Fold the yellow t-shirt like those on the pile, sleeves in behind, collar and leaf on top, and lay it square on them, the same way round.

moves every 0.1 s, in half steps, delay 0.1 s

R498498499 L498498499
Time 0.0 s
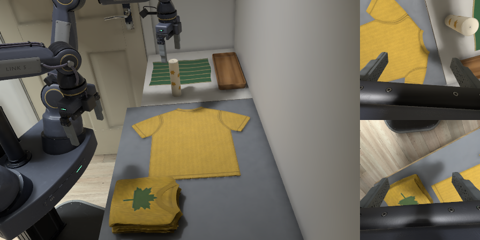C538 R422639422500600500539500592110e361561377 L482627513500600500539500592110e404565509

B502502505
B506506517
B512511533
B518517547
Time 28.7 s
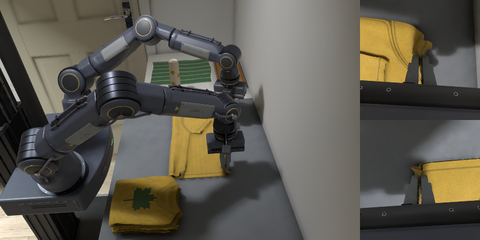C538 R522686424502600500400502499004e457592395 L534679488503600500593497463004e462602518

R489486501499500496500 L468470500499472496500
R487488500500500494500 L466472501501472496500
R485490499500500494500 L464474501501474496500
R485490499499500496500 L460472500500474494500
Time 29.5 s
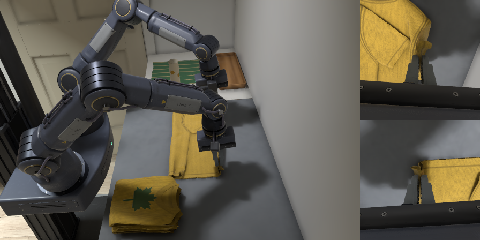C538 R517682423509600499400509499004e450585393 L519668487511599503599489504004e448584521

R485502499499500496500 L462516500499472496500
R487502500500500494500 L465516499501472496500
R487502500500500494500 L466518499501472496500
R487504500499500496500 L470520501500474494500
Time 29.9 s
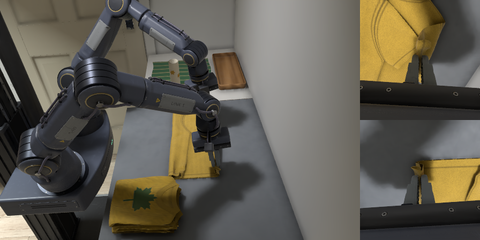C538 R515683423513599500401513499004e448583393 L511672487513599506596486525004e443579521

R489506501499500496500 L472522501500474494500
R492508499502500494500 L473526499499472496500
R492510499502500494500 L475528498499474496500
R492510499499500496500 L477528499501482496500
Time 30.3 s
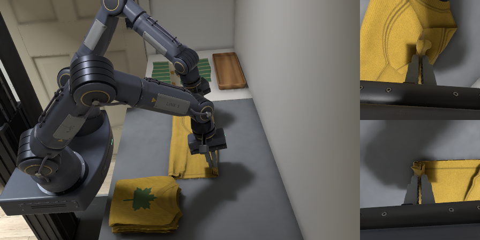C538 R513684423516599500401516499004e446581393 L505677487516598509588482544004e441577518

R494508500499498496500 L481524500501490498500
R496506501 L485522501
R496506501501500498500 L487518500
R497504501499500497500 L489516501
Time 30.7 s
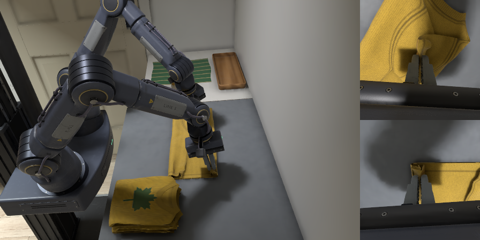C538 R511686423519598500402519498004e446581393 L501683487517598510583480552004e441577516

R498502499499500497500 L491512501
R498502499
L496500499
hold
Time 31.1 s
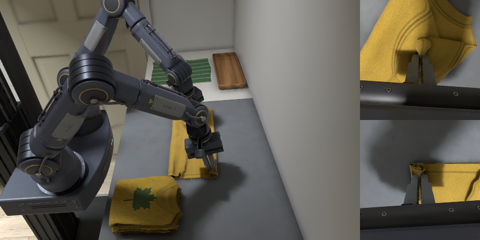C538 R511687423520598500402520498004e446581393 L499686487516598510583480552004e441577516

hold
hold
R498498499500500506500 L496498499496498505500
R498496499501502515510 L494498498492498510510
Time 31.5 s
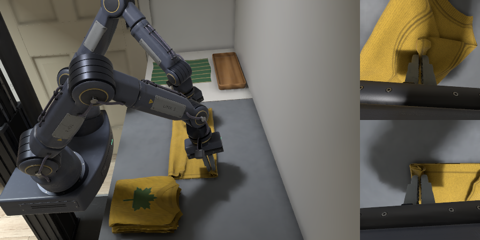C538 R511687423520598500402520498004e446581393 L499686487516598510583481552004e441577516

R500496500501502517506 L494498498491500514506
R499494502501500517512 L493496496491500516512
R496496501501500517500 L491496495491498514500
R492496499501500517519 L491496495492498512518
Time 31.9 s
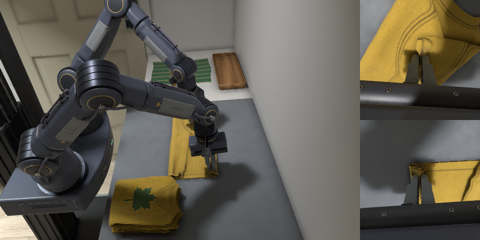C538 R511687423506600500400506499010e449584392 L498686486505600504584494554008e443579519

R489498501 L492498497493500508500
R491498501501500503519 L492500497497500503515
R492498499 L492500497500500500500
R492498499500500500506 L493498496500500500506
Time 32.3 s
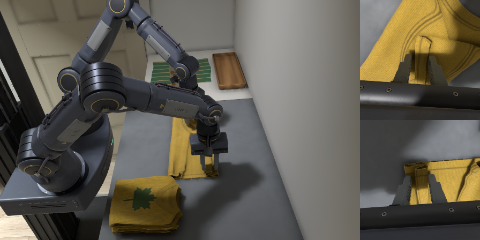C538 R510687423500600501400500499029e451586392 L497686485501600500584500554029e444580521

hold
hold
R498500499
hold
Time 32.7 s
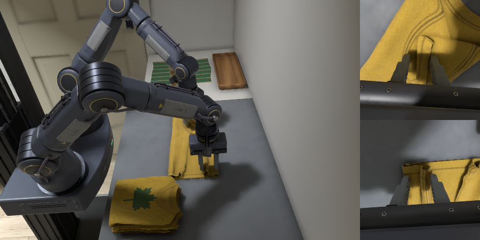C538 R509687423500600501400500499035e450585392 L496686485500600500584500554035e444580521

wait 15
R494498500 L498502499
R490498499497500501500 L496504499500502500500
R485498499 L491504497
R483498501500500500500 L487502494
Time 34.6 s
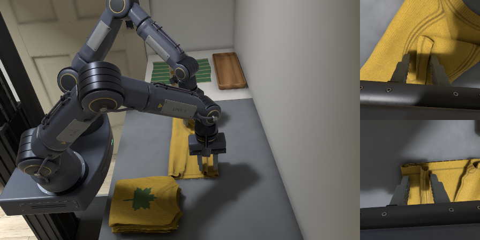C538 R508687423500600500400500499035e450585392 L496686485500600500584500554035e444580521

R481500500 L484500491
R481500500 L480500489
R481500500 L480498489
R481500500 L482496490
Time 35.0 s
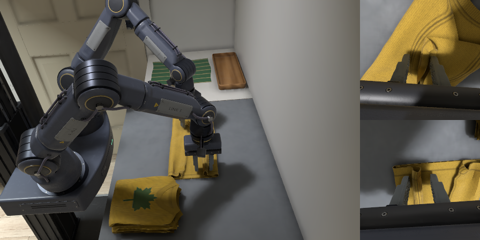C538 R504687423500600500400500499035e448583392 L493687483500600500584500554035e443580520

R481498500 L482496490
R479498499 L480498489
R481498500 L480496489
R480498502 L480494489
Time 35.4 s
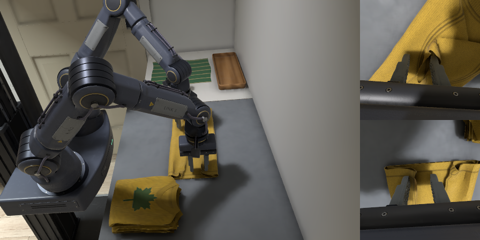C538 R500687423500600500400500499035e446582391 L489686481500600500584500554035e442578519

R481494500 L482492490
R483490501 L484488492
R483484501 L485482493
R485480501 L487480494
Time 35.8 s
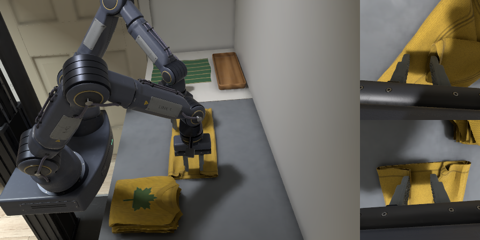C538 R497686423500600500400500499035e443580390 L485685479500600500584500554035e440576519

R492486499 L493486496
hold
R498498499
hold
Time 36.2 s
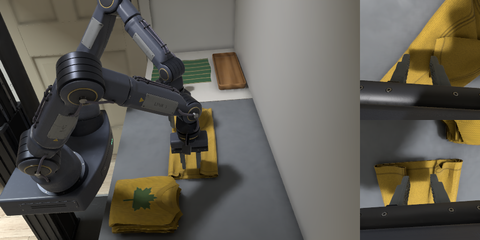C538 R495683423500600500400500499035e441578390 L484682478500600500584500554035e438575519

hold
R497498501500504500500 L499498497500504500500
R496498501501508498500 L503496492500508500500
R496496501503510499500 L506494489500512500500
